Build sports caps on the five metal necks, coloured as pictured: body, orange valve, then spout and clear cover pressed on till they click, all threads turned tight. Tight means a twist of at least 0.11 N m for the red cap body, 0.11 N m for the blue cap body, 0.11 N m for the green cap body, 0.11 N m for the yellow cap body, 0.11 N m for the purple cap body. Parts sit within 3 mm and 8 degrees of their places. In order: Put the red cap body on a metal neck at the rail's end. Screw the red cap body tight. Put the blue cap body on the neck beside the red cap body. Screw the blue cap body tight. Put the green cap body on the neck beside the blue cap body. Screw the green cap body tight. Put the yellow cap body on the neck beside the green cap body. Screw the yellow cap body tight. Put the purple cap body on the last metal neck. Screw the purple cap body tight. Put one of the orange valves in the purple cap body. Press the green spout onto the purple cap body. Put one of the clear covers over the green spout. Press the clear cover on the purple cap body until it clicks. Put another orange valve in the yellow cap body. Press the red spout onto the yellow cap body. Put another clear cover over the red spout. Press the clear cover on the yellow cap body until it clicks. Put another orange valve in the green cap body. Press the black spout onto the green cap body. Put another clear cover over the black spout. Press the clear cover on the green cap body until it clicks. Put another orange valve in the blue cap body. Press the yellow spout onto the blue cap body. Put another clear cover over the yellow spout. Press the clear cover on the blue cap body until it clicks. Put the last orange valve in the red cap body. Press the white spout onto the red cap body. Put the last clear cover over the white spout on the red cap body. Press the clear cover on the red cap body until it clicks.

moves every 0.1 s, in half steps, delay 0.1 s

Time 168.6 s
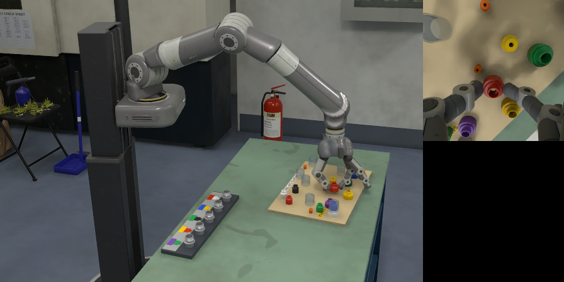C521 R595711683503600500599497514026t500474675i530608670m500523677r470602673e514584691

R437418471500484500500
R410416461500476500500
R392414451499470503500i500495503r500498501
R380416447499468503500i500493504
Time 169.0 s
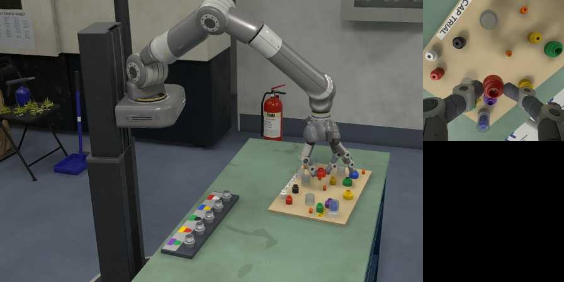C521 R580693676504600500596496529026t500474675i530607670m500523677r470596676e501568687

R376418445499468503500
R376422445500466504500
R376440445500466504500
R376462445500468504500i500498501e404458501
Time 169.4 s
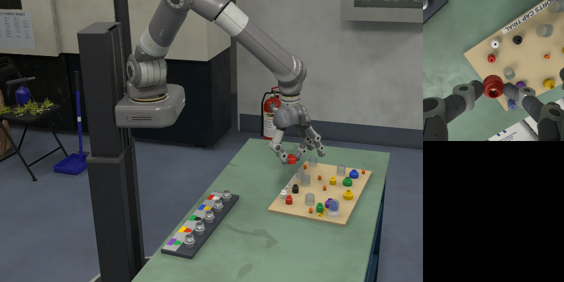C521 R554676664503600500585497552026t500474675i530600674m500523677r470595676e477550686

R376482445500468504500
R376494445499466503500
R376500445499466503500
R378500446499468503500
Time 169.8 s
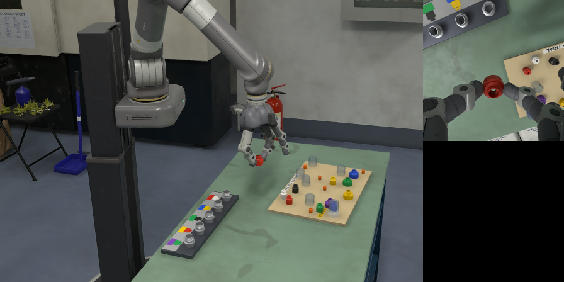C521 R526672652502600500569498572026t500474675i530599675m500523677r470595676e457542687

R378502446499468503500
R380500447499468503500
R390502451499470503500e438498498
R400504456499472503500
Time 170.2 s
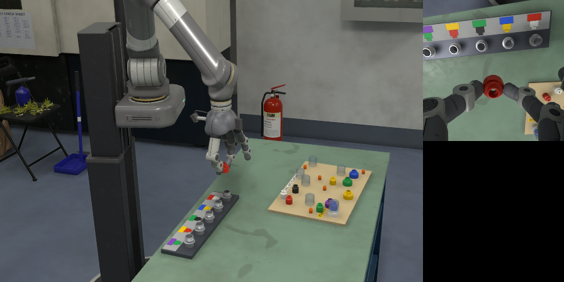C521 R500672640501600500550499587026t500474675i530599675m500523677r470595676e442539688

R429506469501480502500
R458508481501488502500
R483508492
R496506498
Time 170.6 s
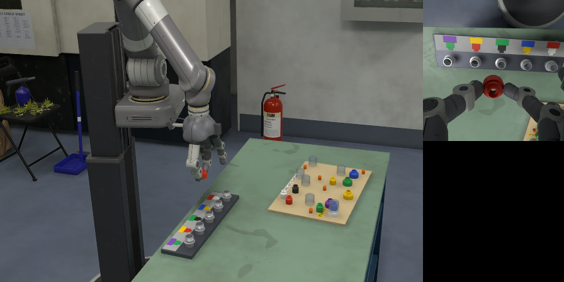C521 R486674634501600501537499593026t500474675i530599675m500523677r470595676e433540687

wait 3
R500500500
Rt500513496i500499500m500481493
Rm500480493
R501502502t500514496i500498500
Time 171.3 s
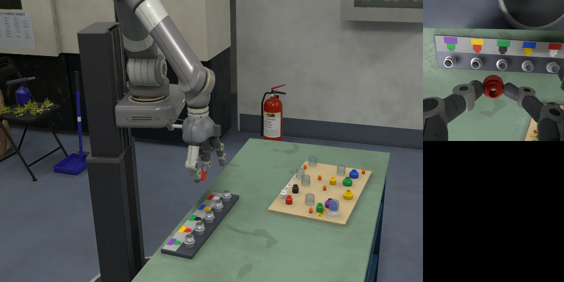C521 R486674634500600501538499593026t500474675i530598675m500523677r470595676e433540687

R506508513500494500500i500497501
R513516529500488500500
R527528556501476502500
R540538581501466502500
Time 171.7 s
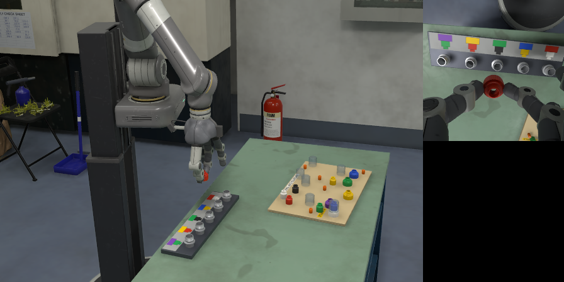C521 R488677639500600501531499595026t500474675i530595676m500524677r470595676e434540687

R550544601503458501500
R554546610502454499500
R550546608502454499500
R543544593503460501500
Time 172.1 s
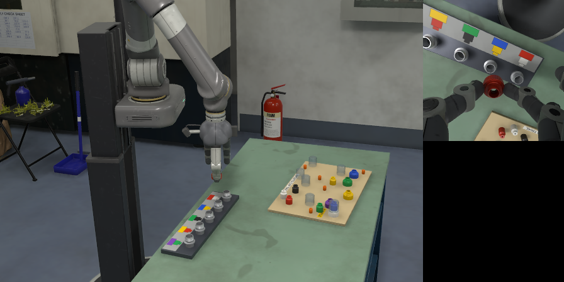C521 R499687661499600502499498600026t500474675i530595676m500524677r470595676e441541686

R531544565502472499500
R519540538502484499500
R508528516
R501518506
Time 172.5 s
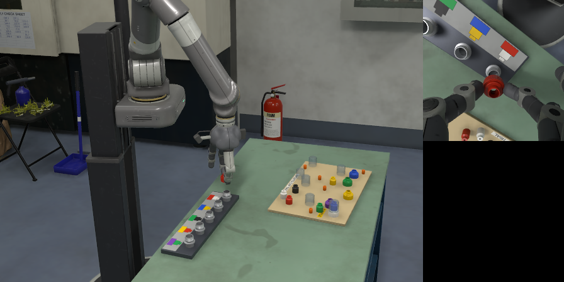C521 R505696674499600502480497598026t500474675i530595676m500524677r470595676e451544682

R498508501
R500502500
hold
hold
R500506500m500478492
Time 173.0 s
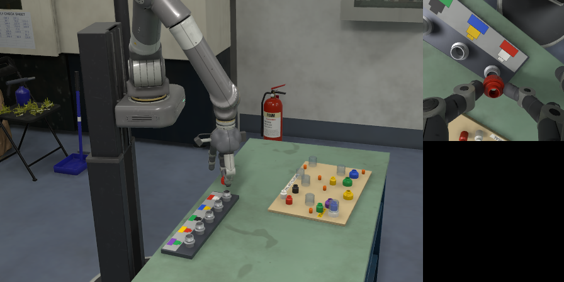C521 R505698674499600503481497598026t500474675i530595676m500524677r470595676e453546681

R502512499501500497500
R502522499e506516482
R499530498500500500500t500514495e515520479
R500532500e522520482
